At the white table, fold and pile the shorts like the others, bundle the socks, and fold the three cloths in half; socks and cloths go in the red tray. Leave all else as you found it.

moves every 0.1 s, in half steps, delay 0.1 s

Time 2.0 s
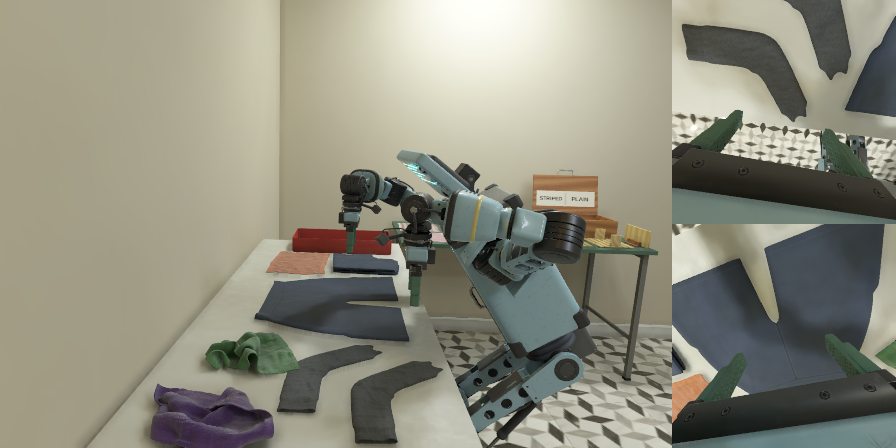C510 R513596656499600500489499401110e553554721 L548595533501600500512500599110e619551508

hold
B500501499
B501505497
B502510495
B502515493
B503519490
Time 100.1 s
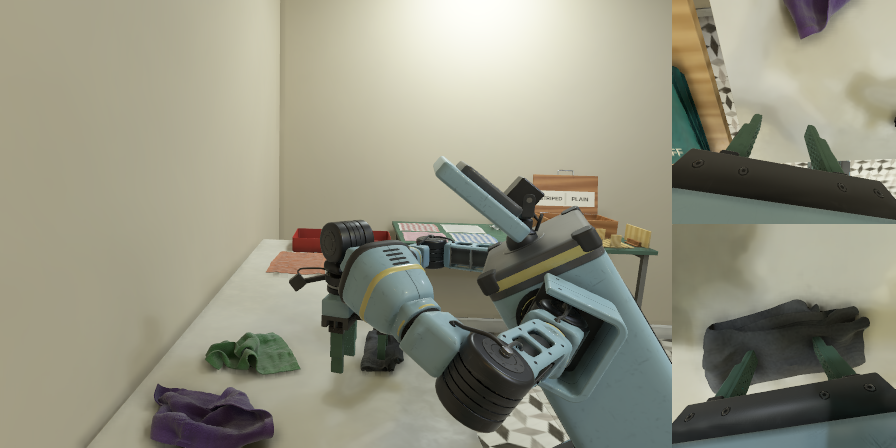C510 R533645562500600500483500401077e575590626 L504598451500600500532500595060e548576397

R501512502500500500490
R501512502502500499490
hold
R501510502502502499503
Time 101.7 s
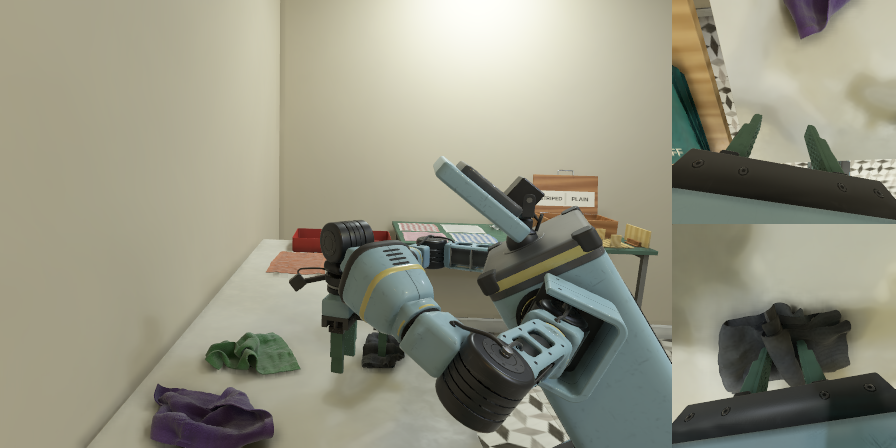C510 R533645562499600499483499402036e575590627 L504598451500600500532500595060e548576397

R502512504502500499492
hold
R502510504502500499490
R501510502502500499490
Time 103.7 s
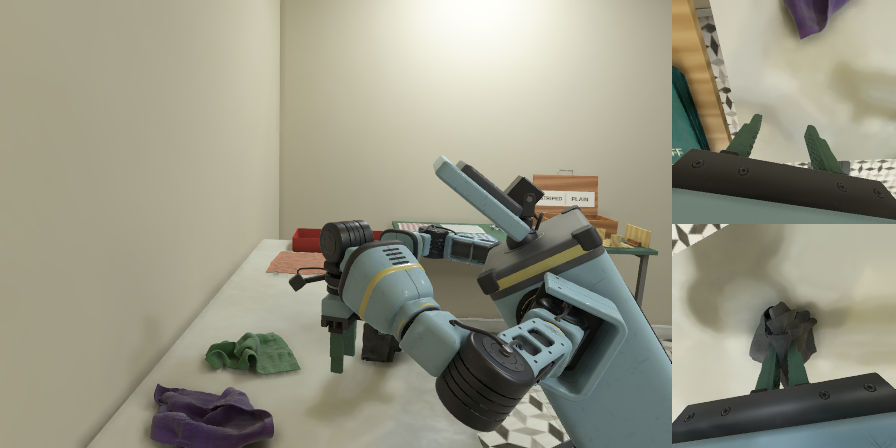C510 R532629563500600500481500402011e576582627 L504598451500600500532500595060e548576397

R487440518500506500500
R486442521500506500500
R486448521500506500500
R487454523
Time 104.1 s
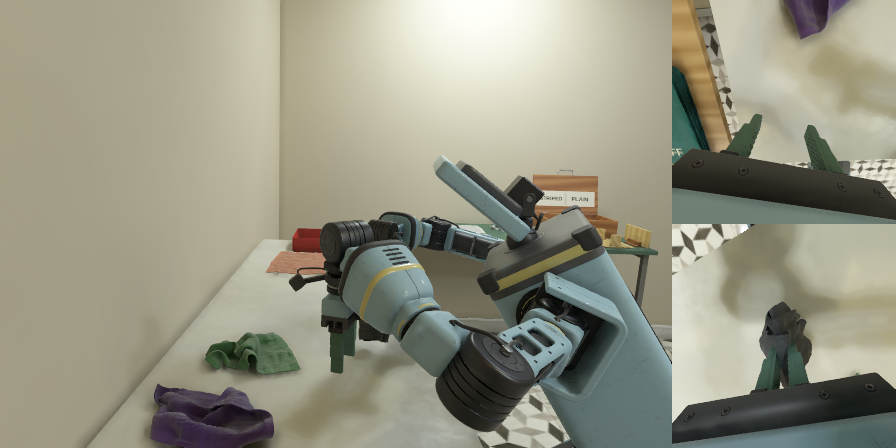C510 R529616567500600500477500403011e576575627 L504598451500600500532500595060e548576397

R486460521500504500500
R485466519
R492482511502502499500
hold
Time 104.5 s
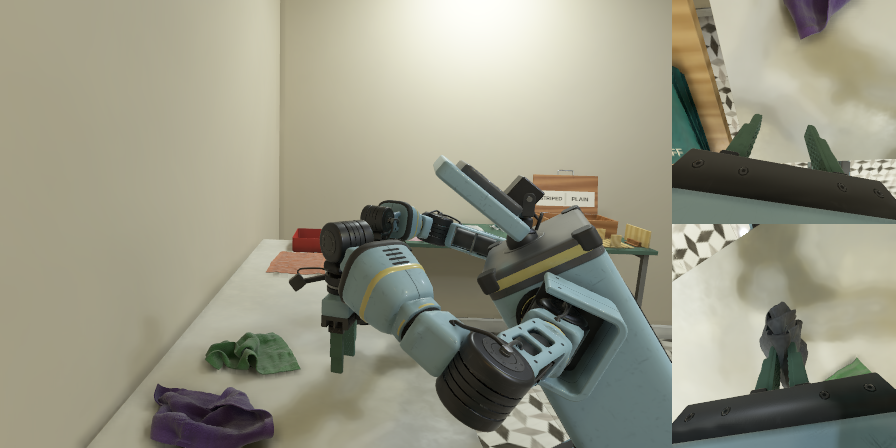C510 R527608572500600500475500403011e577571627 L504598451500600500532500595060e548576397

hold
hold
hold
hold
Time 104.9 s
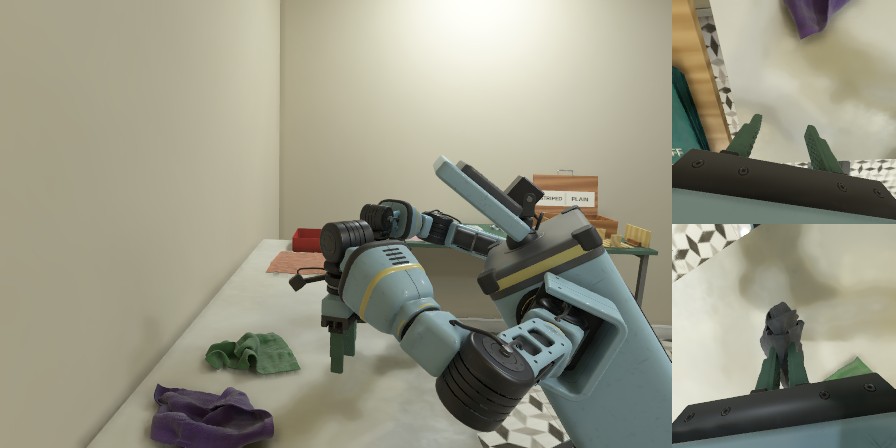C510 R527608572500600500474500403011e577571627 L504598451500600500532500595060e548576397

hold
hold
hold
hold
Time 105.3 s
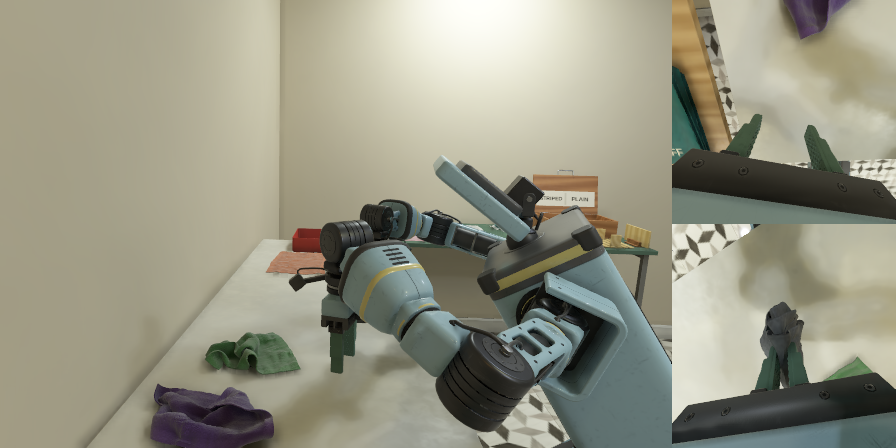C510 R527608572500600500474500403011e577571627 L504598451500600500532500595060e548576397

hold
hold
hold
hold
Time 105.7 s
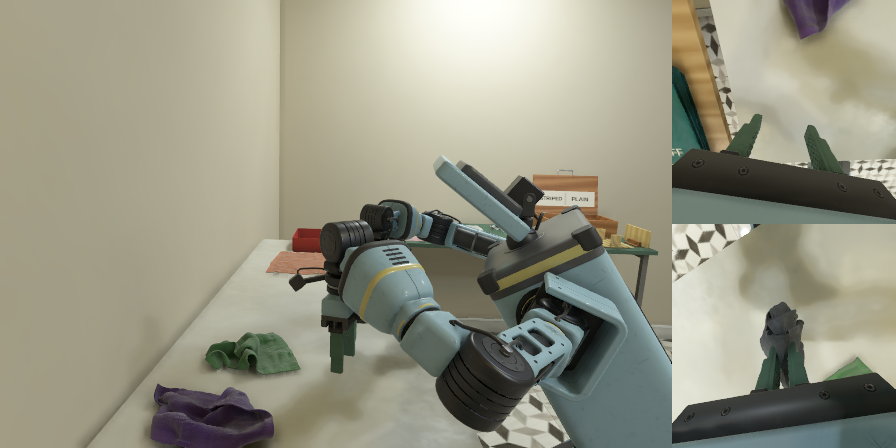C510 R527608572500600500474500403011e577571627 L504598451500600500532500595060e548576397

hold
hold
hold
hold
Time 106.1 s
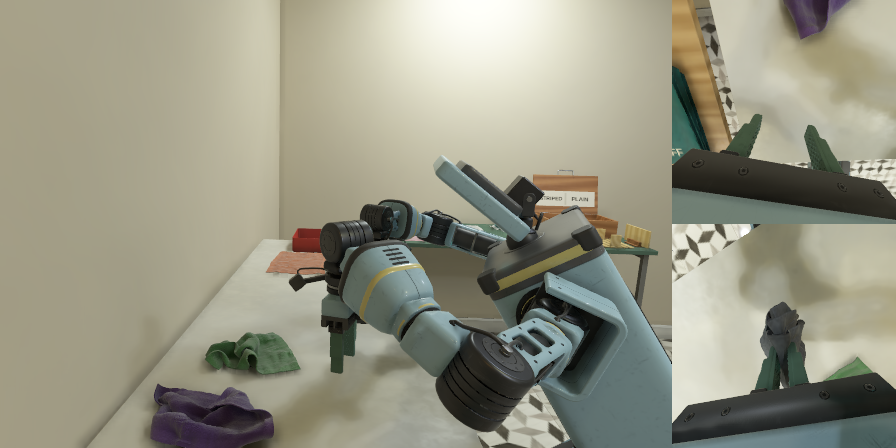C510 R527608572500600500474500403011e577571627 L504598451500600500532500595060e548576397

hold
hold
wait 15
R489496510497510504500
R477494521496518505500
